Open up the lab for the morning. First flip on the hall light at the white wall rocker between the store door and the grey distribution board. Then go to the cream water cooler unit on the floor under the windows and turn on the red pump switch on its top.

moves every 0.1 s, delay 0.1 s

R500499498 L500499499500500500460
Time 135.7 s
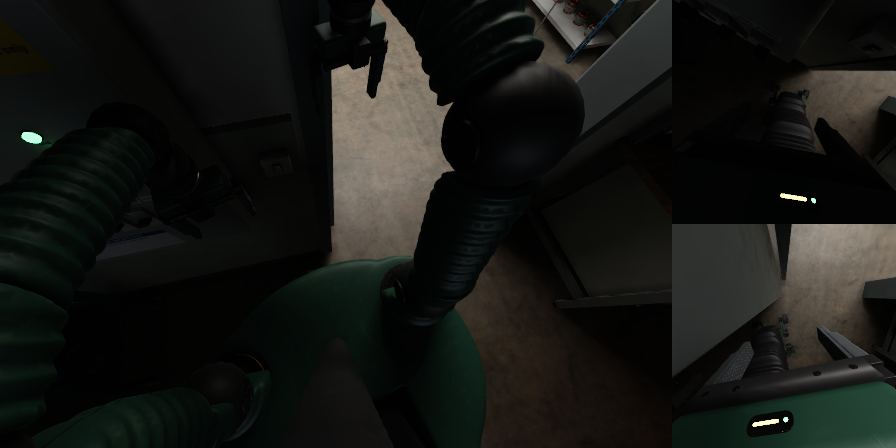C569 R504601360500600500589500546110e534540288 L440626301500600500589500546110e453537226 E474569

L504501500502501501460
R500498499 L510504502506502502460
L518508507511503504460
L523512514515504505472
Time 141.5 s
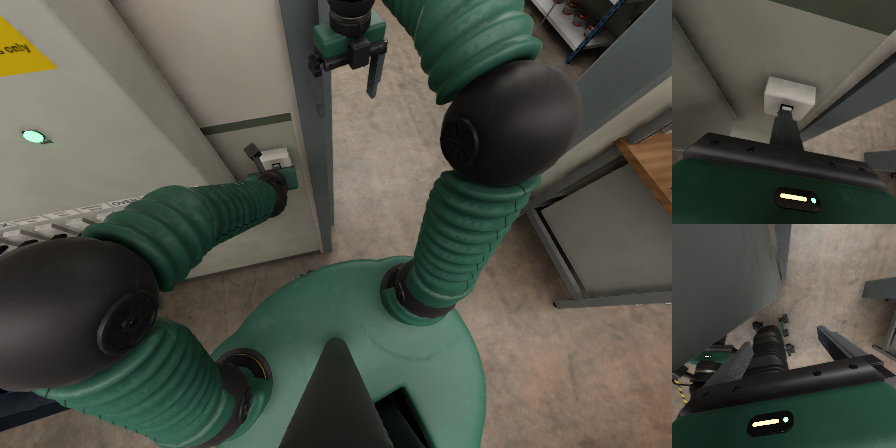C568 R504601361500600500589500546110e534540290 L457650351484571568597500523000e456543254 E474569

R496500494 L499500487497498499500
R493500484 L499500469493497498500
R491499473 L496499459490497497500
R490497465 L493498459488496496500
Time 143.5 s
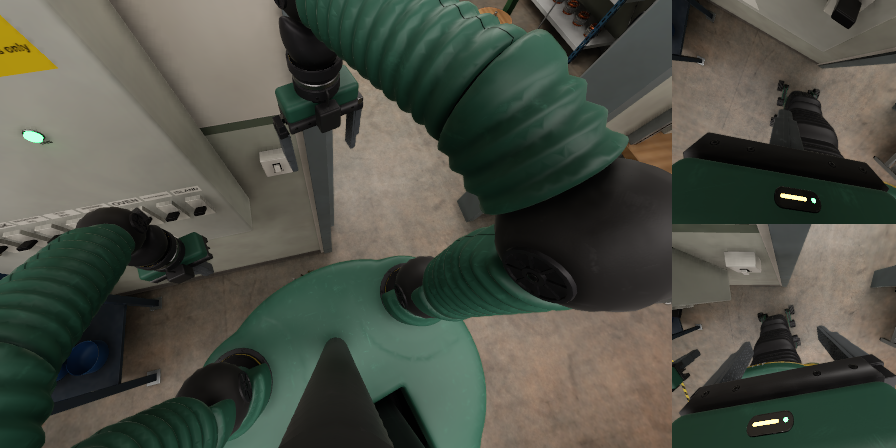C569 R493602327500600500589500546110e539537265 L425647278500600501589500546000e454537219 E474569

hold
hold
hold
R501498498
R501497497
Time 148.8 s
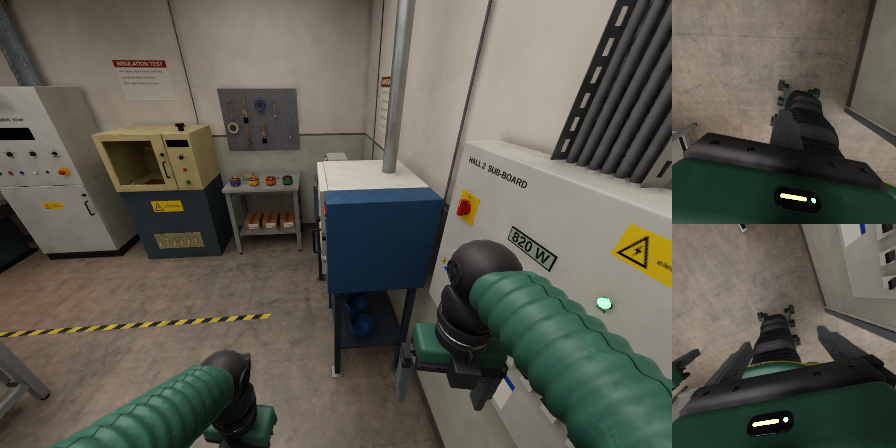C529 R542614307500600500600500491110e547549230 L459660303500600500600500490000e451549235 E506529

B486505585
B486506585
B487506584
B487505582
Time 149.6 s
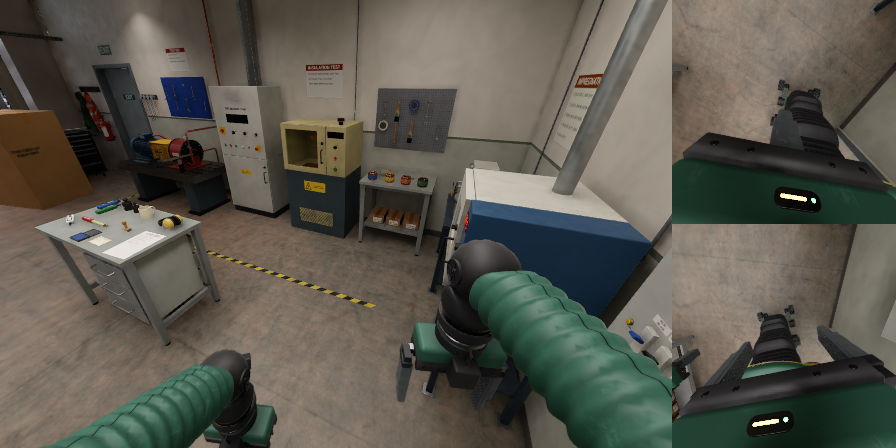C529 R542614307500600500600500491110e548549229 L459660303500600500600500490000e452549237 E506529

B489505572
B489505569
B489505566
B490505563
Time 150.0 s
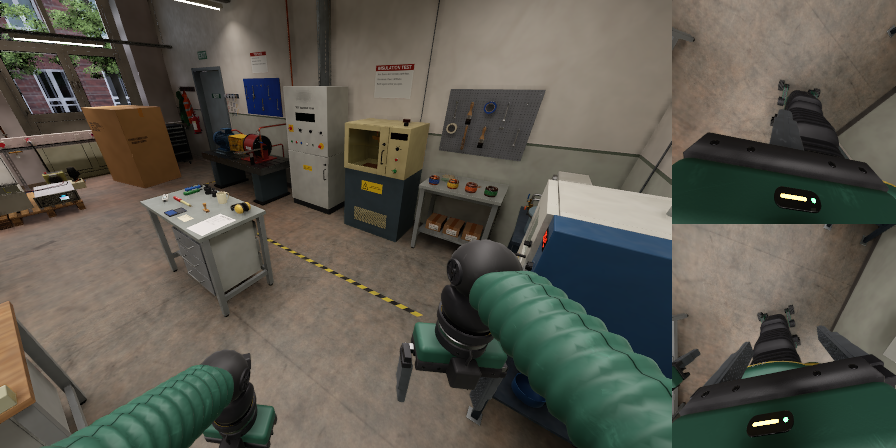C529 R542614307500600500600500491110e547549230 L459660303500600500600500490000e451549236 E506529

B491504560
B491504556
B491504552
B492503548
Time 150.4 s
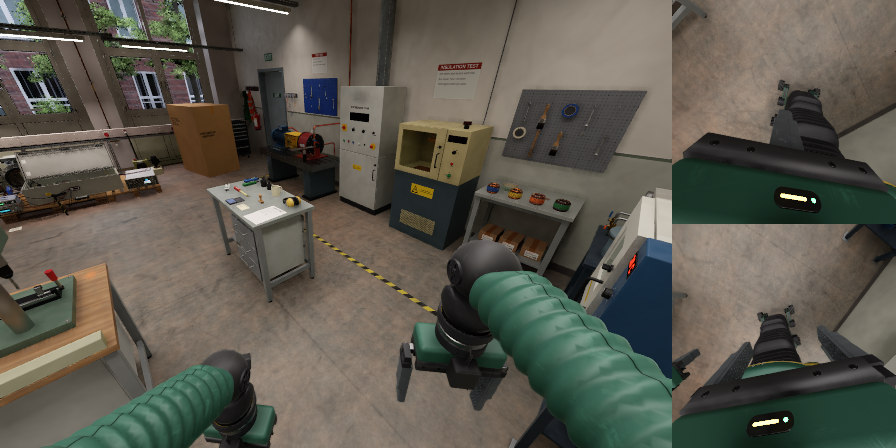C529 R542614307500600500600500491110e547549230 L459660303500600500600500490000e451549236 E506529

B493503544
B494503540
B494503536
B495502531
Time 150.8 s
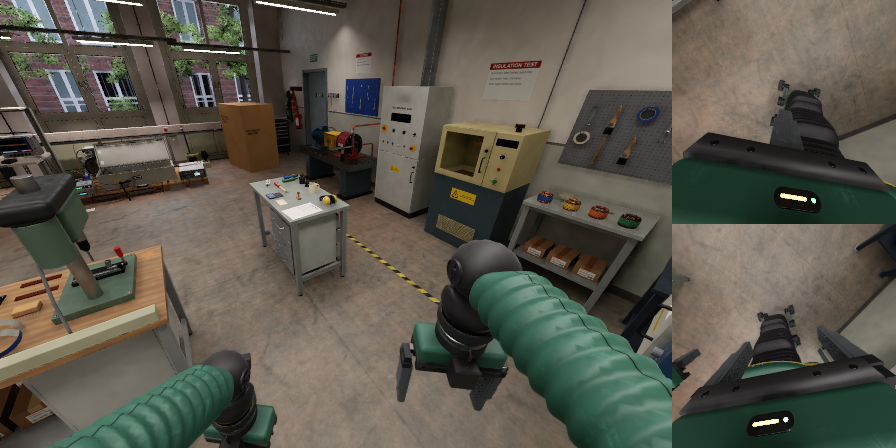C529 R542614307500600500600500491110e547549230 L459660303500600500600500490000e451549237 E506529

B496502526
B497501522
B497501517
B498501512
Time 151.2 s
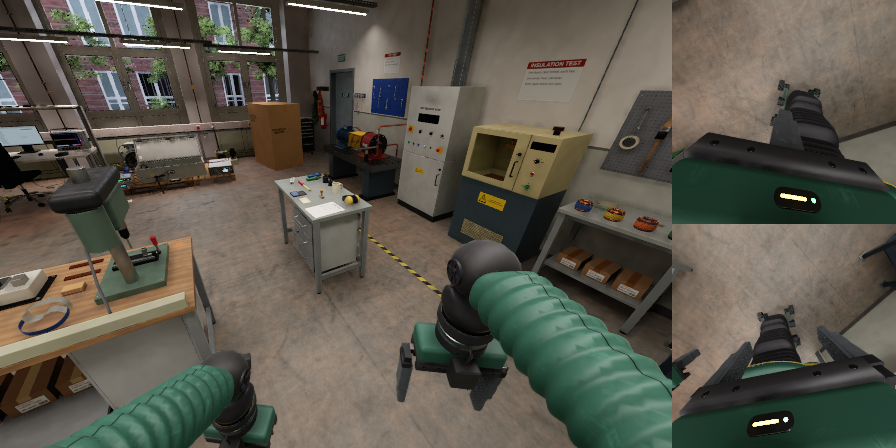C529 R542614307500600500600500491110e548549230 L459660303500600500600500490000e452549237 E506529

B499501507
hold
hold
hold
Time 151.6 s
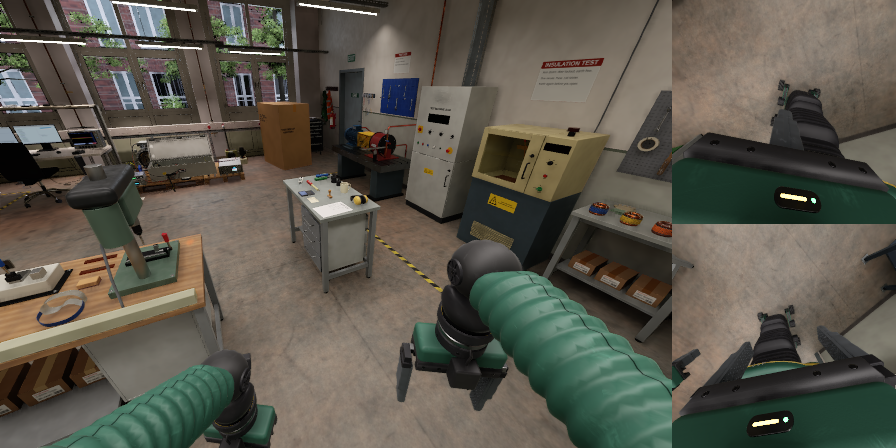C529 R542614307500600500600500491110e548549230 L459660303500600500600500490000e452549238 E506529

hold
hold
hold
B501500500
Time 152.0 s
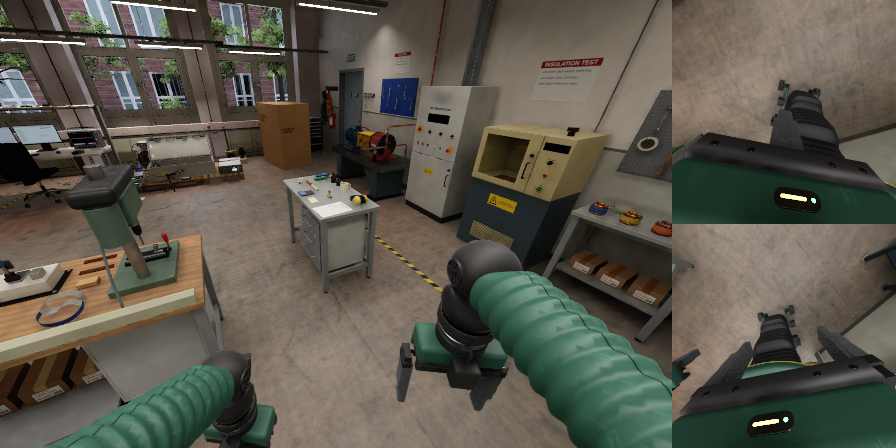C529 R542614307500600500600500491110e548549230 L459660303500600500600500490000e452549238 E506529

B504500501
B508500502
B512500503
B516500505
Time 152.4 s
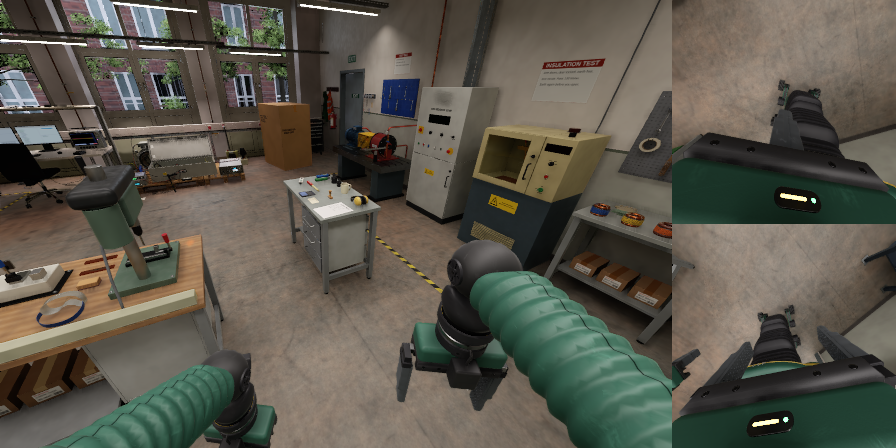C529 R542614308500600500600500491110e548549230 L459660304500600501600500490000e452549239 E506529

B520500506
B524500506
B528501507
B532501508
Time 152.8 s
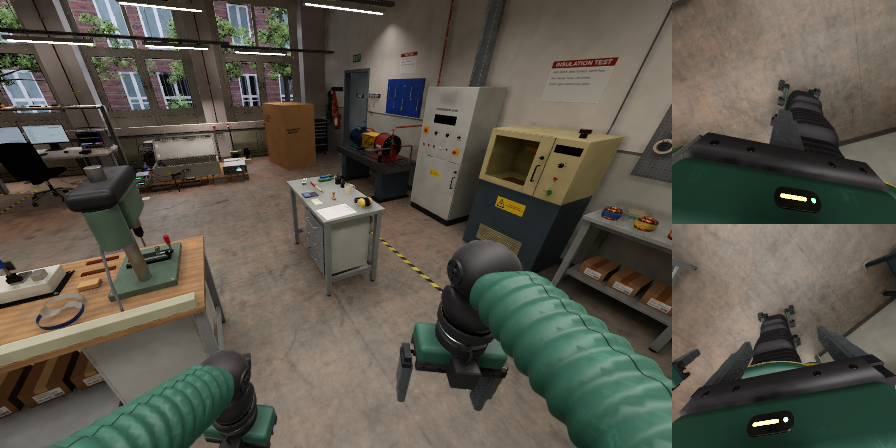C529 R542614308500600500600500491110e547549230 L459660303500600500600500490000e451549238 E506529

B535500509
B539500511
B542501512
B545501512
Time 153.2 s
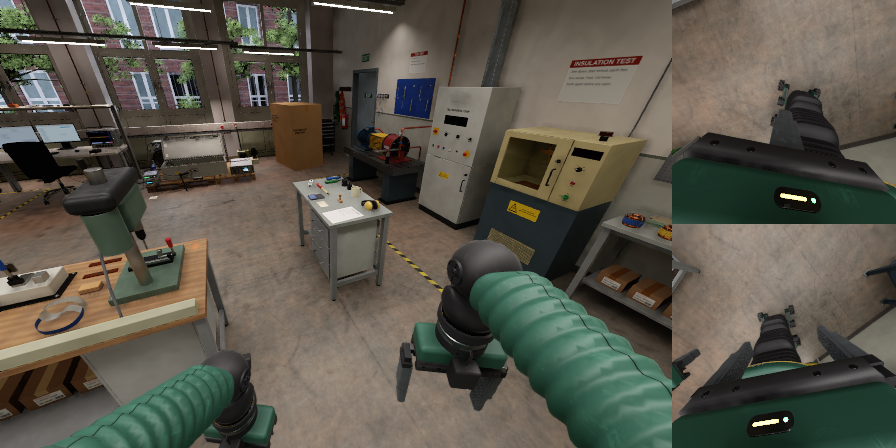C529 R542614307500600500600500491110e547549227 L458660303500600500600500490000e451549236 E506529

B548501512
B552501513
B555501515
B557501516
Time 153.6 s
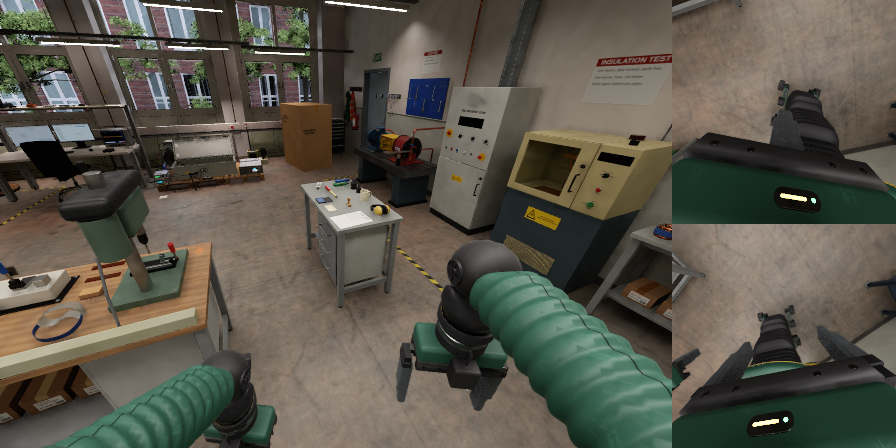C529 R542614307500600500600500491110e547549230 L459660303500600500600500490000e452549238 E506529

B560501516
B562501516
B564501517
B566501517
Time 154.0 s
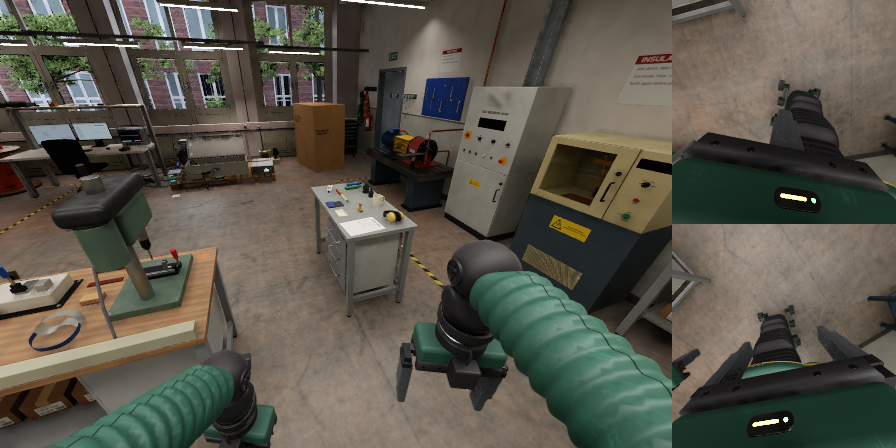C529 R542614307500600500600500491110e547549230 L458660303500600500600500490000e451549238 E506529

B568501518
B570502519
B572502519
B573502519
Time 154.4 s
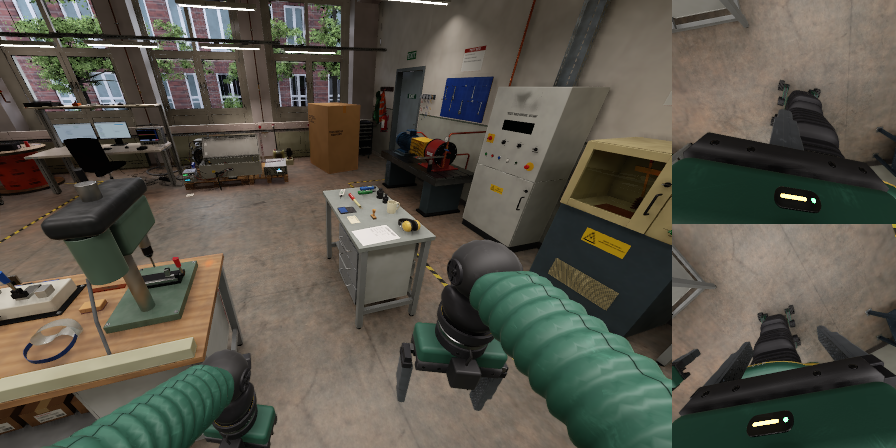C529 R542614307500600500600500491110e547549230 L458660303500600500600500490000e451549238 E506529

B573501519
B574502520
B575502520
B575502520
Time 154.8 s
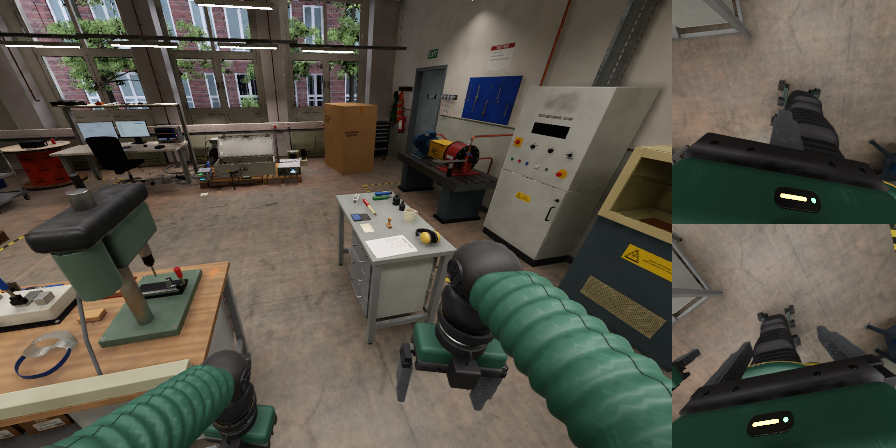C529 R542614307500600500600500491110e547549230 L458660303500600500600500490000e451549238 E506529

B575501520
B575501520
B575502520
B575502519
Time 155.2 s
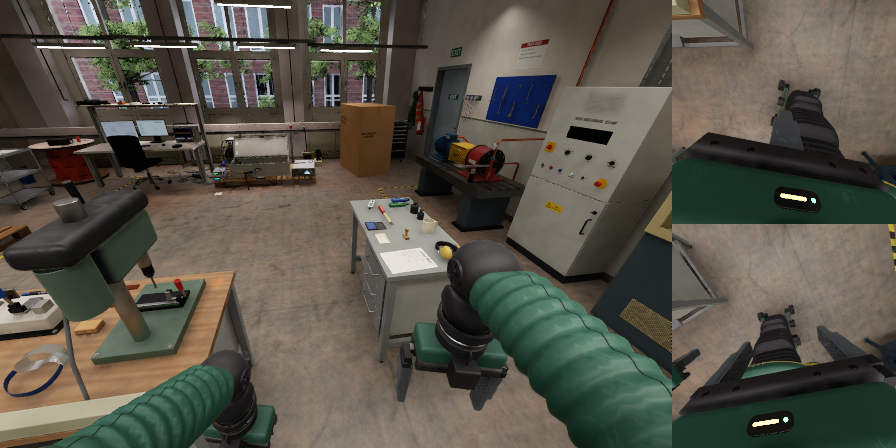C529 R542614307500600500600500491110e547549229 L458660303500600500600500490000e451549238 E506529

B574502519
B572502519
B571502519
B571501519
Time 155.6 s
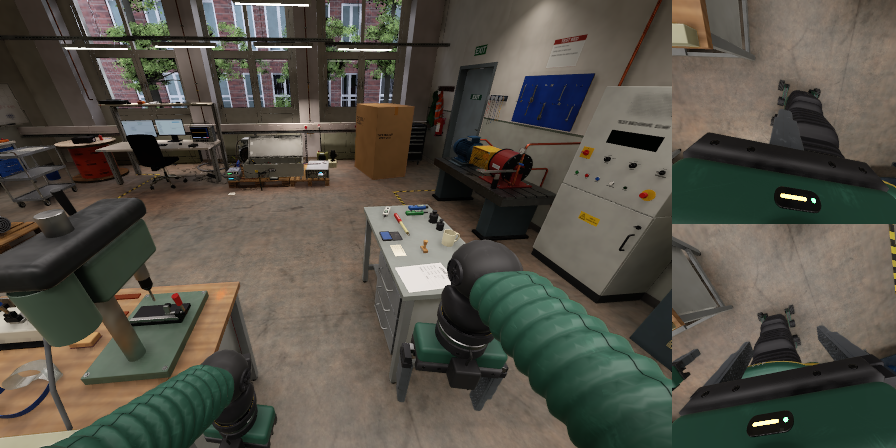C529 R542614307500600500600500491110e547549229 L458660303500600500600500490000e451549237 E506529

B569501519
B567501518
B565501517
B563501516
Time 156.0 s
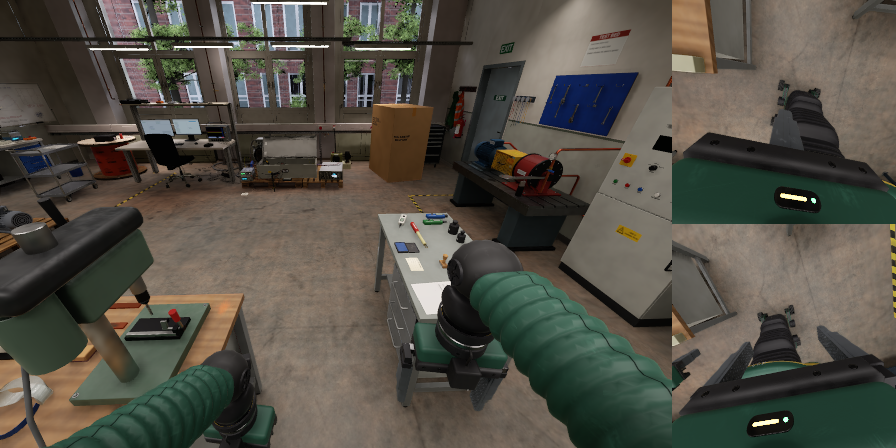C529 R542614307500600500600500491110e547549225 L458660303500600500600500490000e451549234 E506529

B560502516
B558502516
B556501515
B553501514
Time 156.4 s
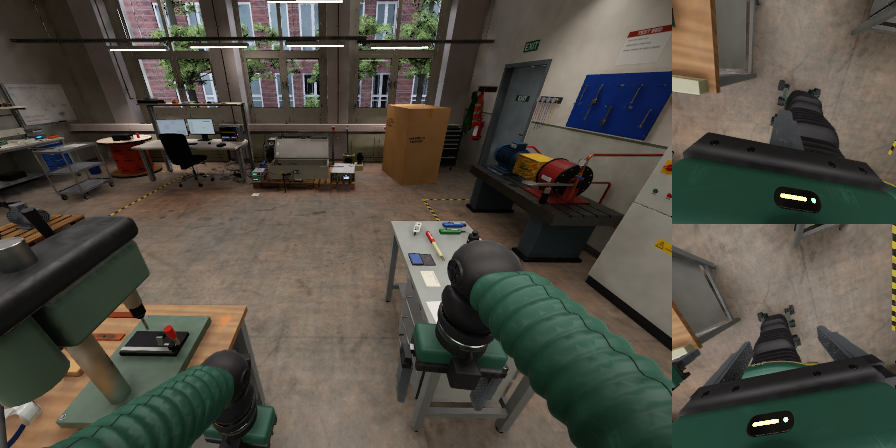C529 R542614307500600500600500491110e547549229 L459660303500600500600500490000e452549237 E506529

B549501513
B546500512
B543500511
B540501511
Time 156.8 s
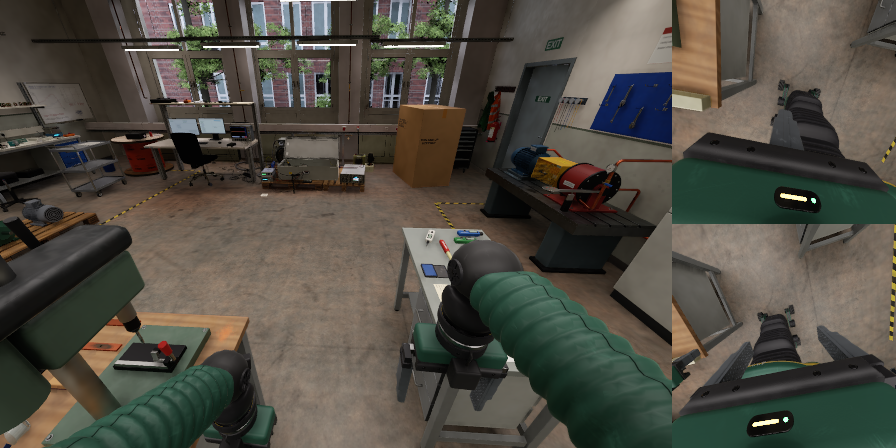C529 R542614307500600500600500491110e547549229 L459660303500600500600500490000e452549237 E506529

B537501510
B533500509
B529500507
B525500506
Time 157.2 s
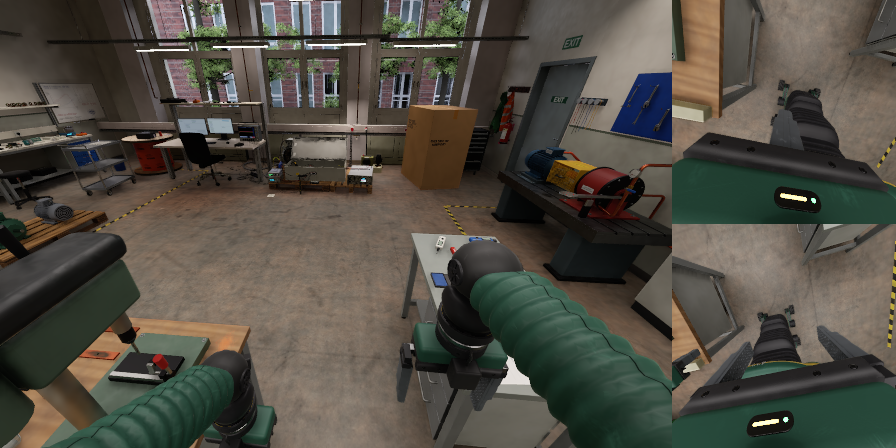C529 R542614307500600500600500491110e548549228 L459660303500600500600500490000e452549237 E506529

B522500506
B518500505
B514501504
B509500503
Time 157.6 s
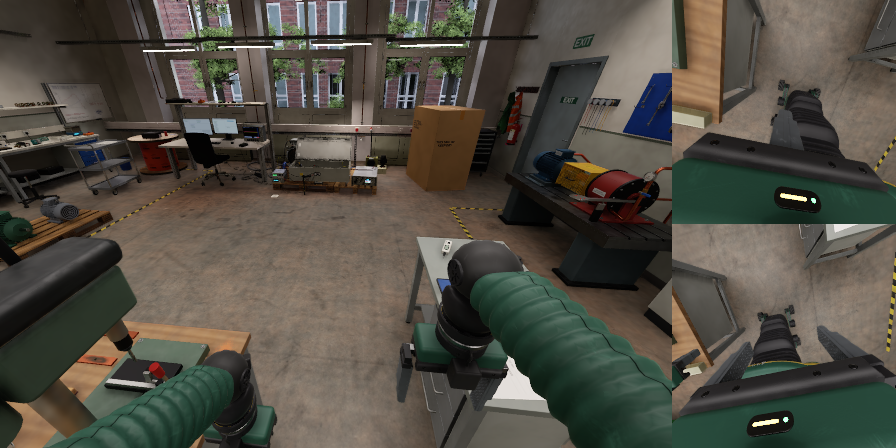C529 R542614307500600500600500491110e547549229 L458660303500600500600500490000e451549237 E506529

B505500501
hold
B502500500
B505500500
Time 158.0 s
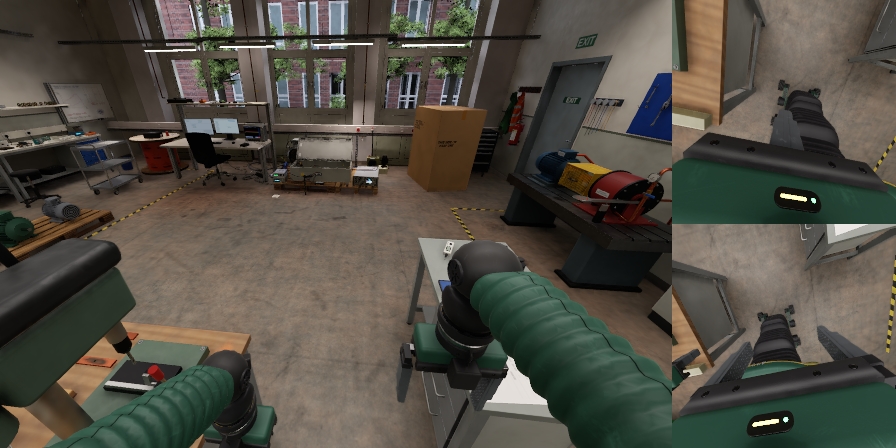C529 R542614307500600500600500491110e548549229 L459660303500600500600500490000e452549238 E506529

B509500500
B512500500
B516500500
B519500500
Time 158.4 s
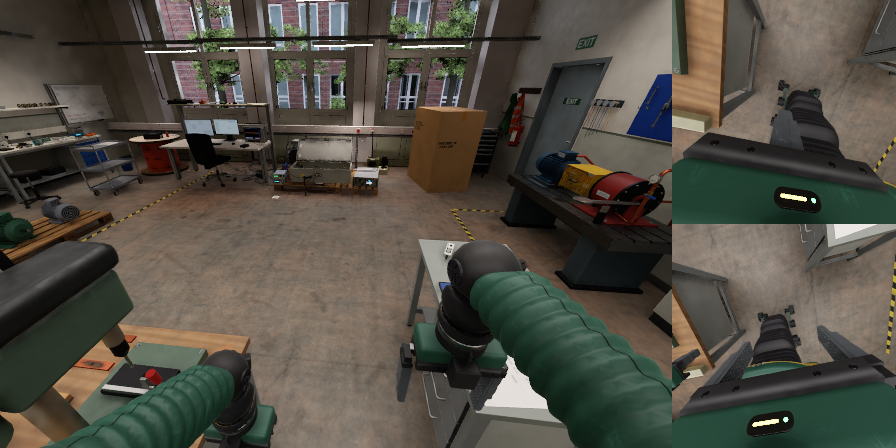C529 R542614307500600500600500491110e548549230 L459660303500600500600500490000e452549238 E506529

B522500500
B525500500
B529500500
B532500501
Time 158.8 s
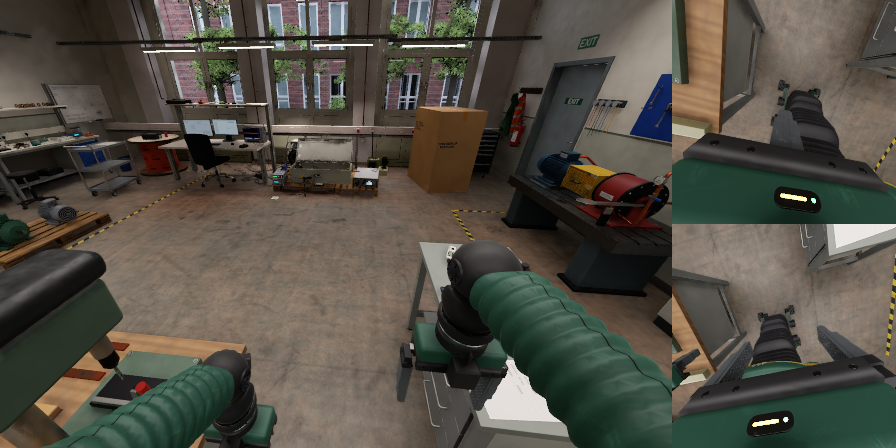C529 R542614308500600500600500491110e548549229 L459660304500600500600500490000e452549237 E506529

B535500501
B538500500
B540500500
B543500500
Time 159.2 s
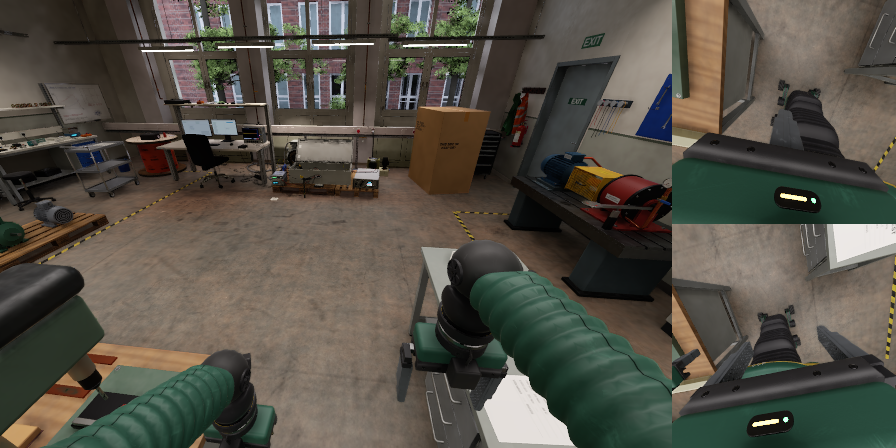C529 R542614307500600500600500491110e548549230 L459660303500600500600500490000e452549238 E506529

B546500500
B549500500
B551501500
B554501500
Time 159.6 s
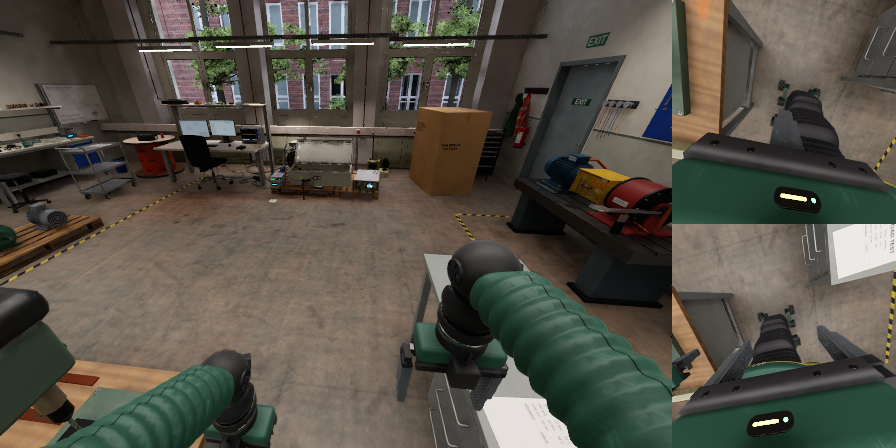C529 R542614307500600500600500491110e547549230 L459660303500600500600500490000e452549238 E506529

B556500501
B558500501
B560500500
B563500500
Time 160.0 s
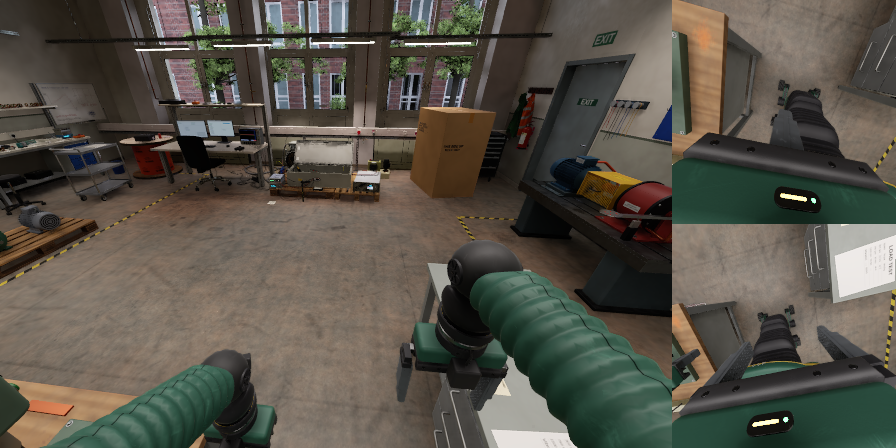C529 R542614307500600500600500491110e548549230 L459660303500600500600500490000e452549238 E506529

B565500500
B566500500
B567500500
B569500501
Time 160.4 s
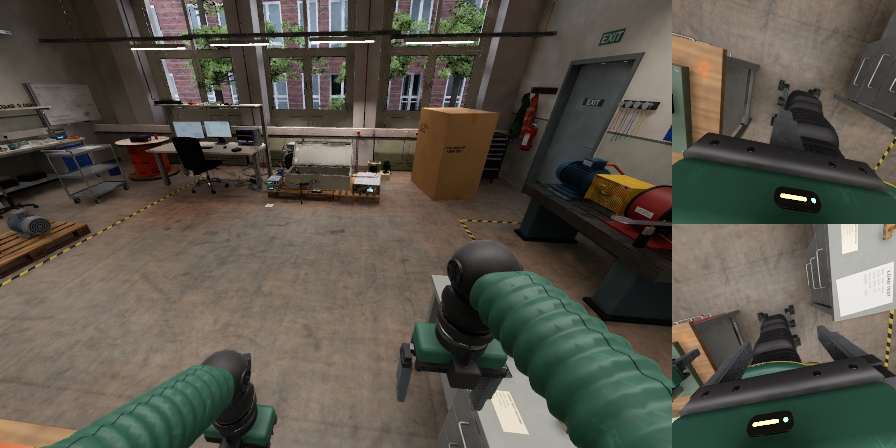C529 R542614307500600500600500491110e548549229 L459660303500600500600500490000e452549238 E506529

B571500501
B572500500
B572500500
B573500500
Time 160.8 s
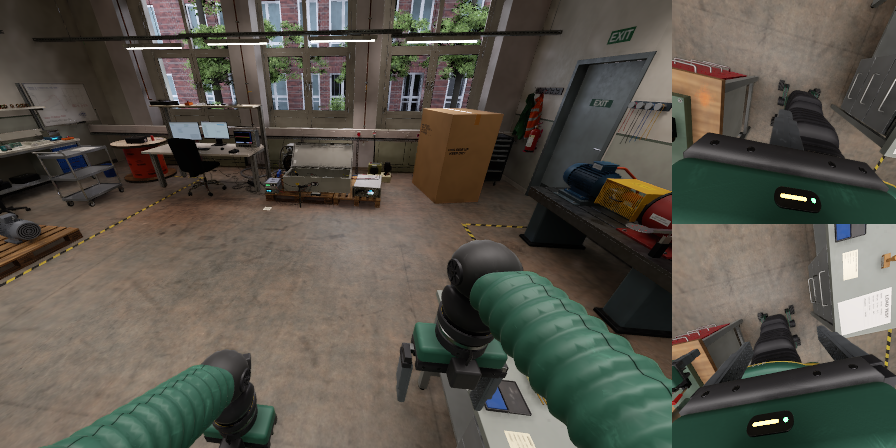C529 R542614307500600500600500491110e548549229 L459660303500600500600500490000e452549238 E506529

B575500501
B575501501
B575501500
B576500500
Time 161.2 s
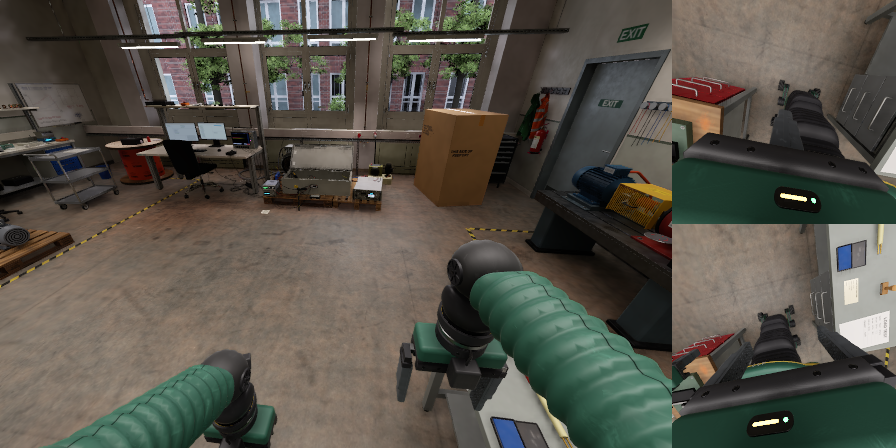C529 R542614307500600500600500491110e547549229 L459660303500600500600500490000e451549238 E506529

B577500500
B576500500
B576500501
B576500501
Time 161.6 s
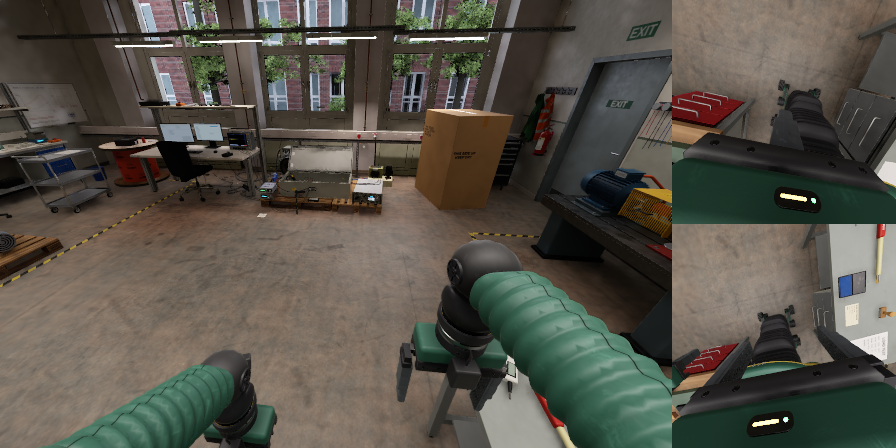C529 R542614307500600500600500491110e548549229 L459660303500600500600500490000e452549238 E506529

B575500500
B574500500
B574500500
B573500500
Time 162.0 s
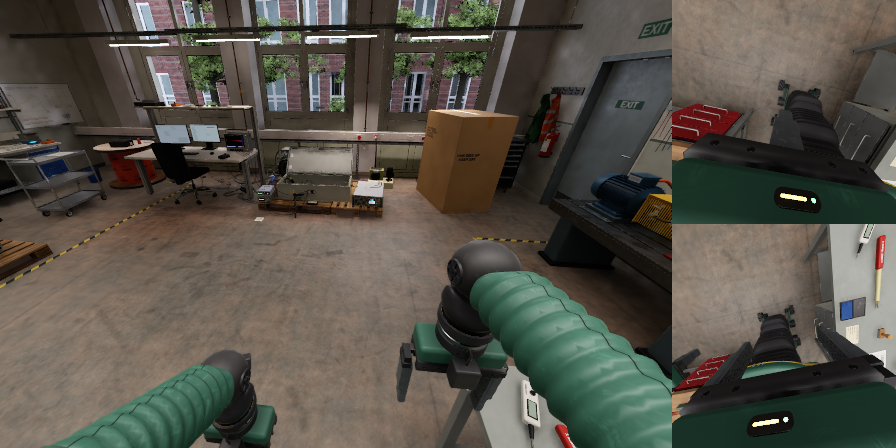C529 R542614307500600500600500491110e548549229 L459660303500600500600500490000e452549238 E506529

B572500501
B571501501
B570501500
B568500500
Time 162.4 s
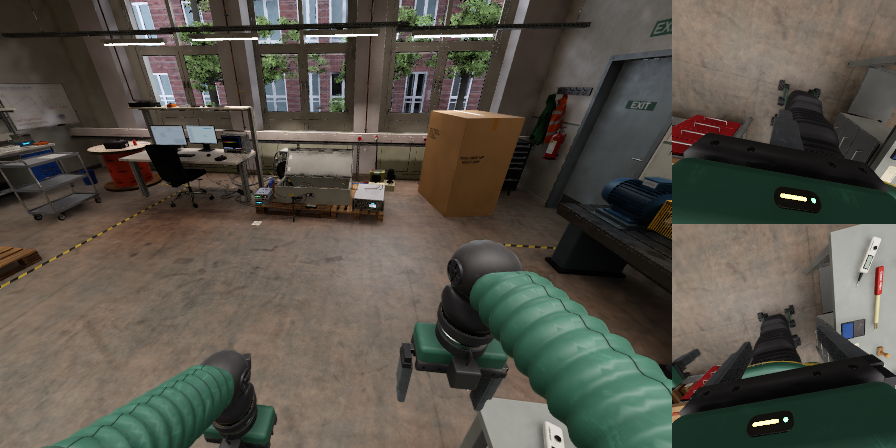C529 R542614307500600500600500491110e547549229 L458660303500600500600500490000e451549237 E506529

B566500500
B565500500
B563500501
B561500501
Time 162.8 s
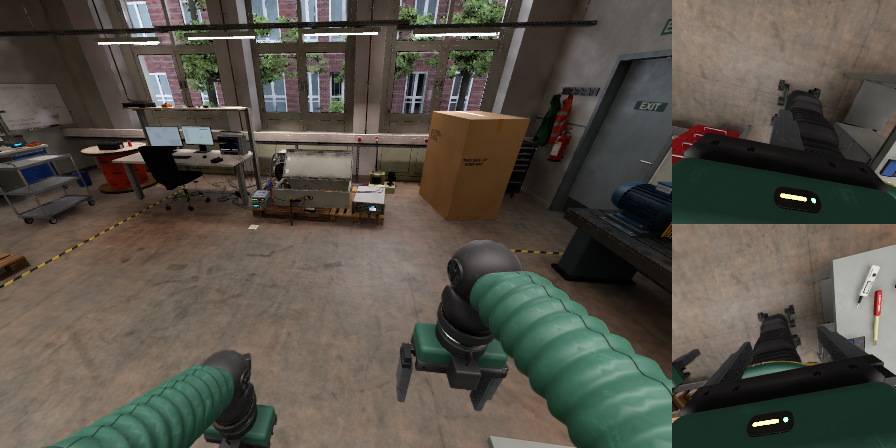C529 R542614307500600500600500491110e548549229 L459660303500600500600500490000e452549237 E506529

B559500500
B557500500
B555500500
B552500500
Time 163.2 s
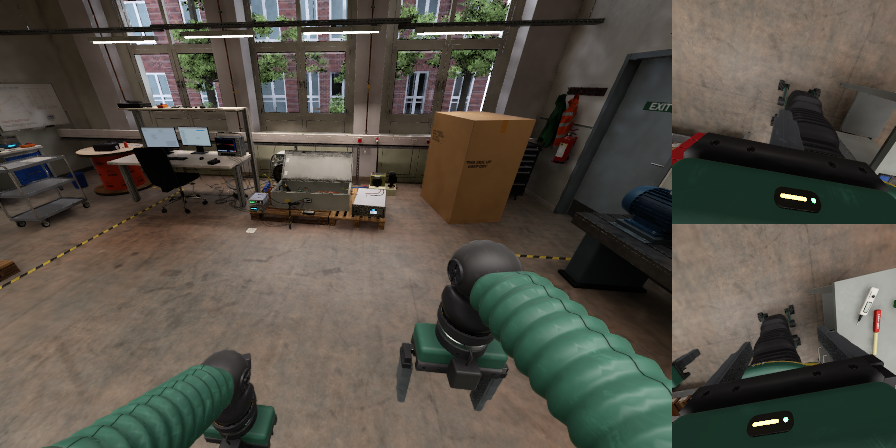C529 R542614307500600500600500491110e548549229 L459660303500600500600500490000e452549237 E506529

B550500500
B547500500
B544500501
B541500501
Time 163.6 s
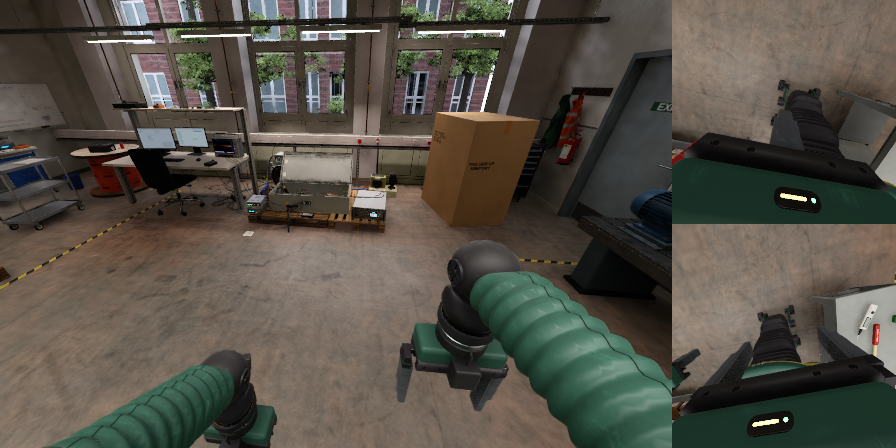C529 R542614307500600500600500491110e547549229 L459660303500600500600500490000e452549237 E506529

B539500500
B536500500
B533500500
B529500500
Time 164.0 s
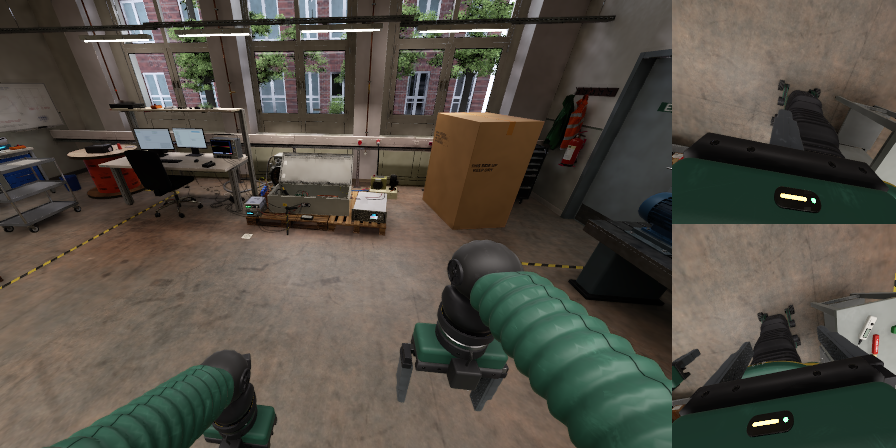C529 R542614307500600500600500491110e548549229 L459660303500600500600500490000e452549237 E506529

B526500500
B523500500
B520500500
B517500500
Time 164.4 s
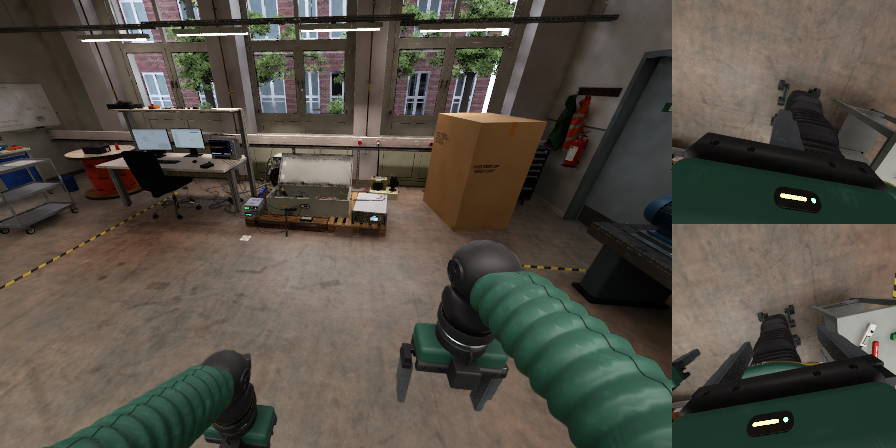C529 R542614307500600500600500491110e548549229 L459660303500600500600500490000e452549237 E506529

B514500500
B510500500
B507500500
hold
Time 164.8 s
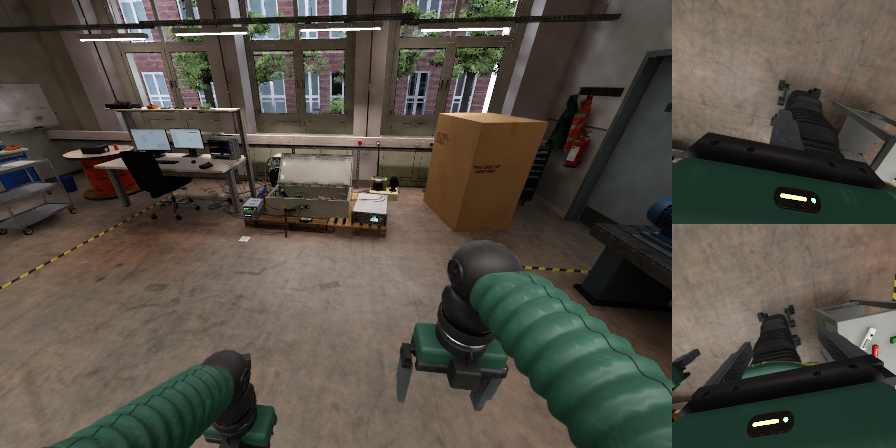C529 R542614307500600500600500491110e548549229 L459660303500600500600500490000e452549237 E506529

B502500500
B504500500
B508500499
B511500498
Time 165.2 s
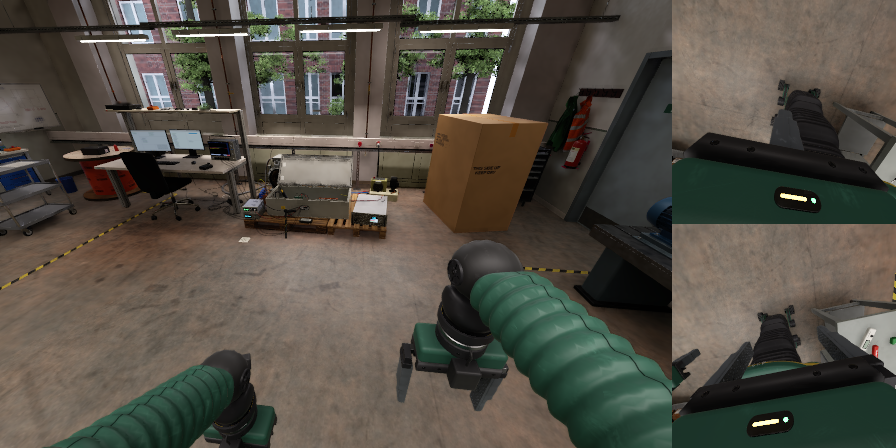C529 R542613308500600500600500491110e548549231 L459660304500600501600500490000e452549239 E506529

B516499498
B520498497
B524498497
B528499496
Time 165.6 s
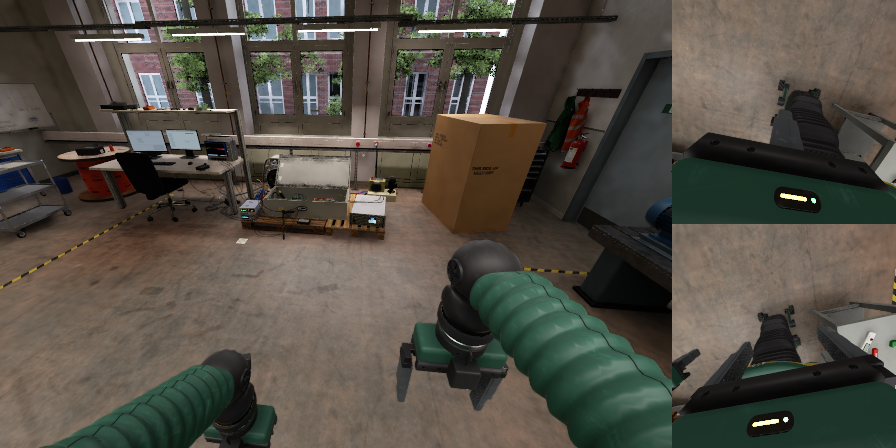C529 R542614307500600500600500491110e548549230 L459660303500600500600500490000e452549238 E506529

B531498496
B535498495
B538498495
B542498494
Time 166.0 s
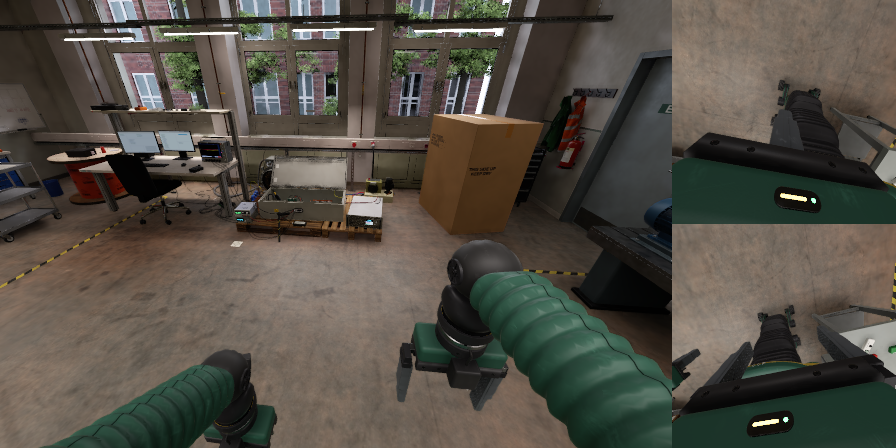C529 R542614307500600500600500491110e548549230 L459660303500600500600500490000e452549238 E506529

B545497494
B548496494
B551496493
B554497492
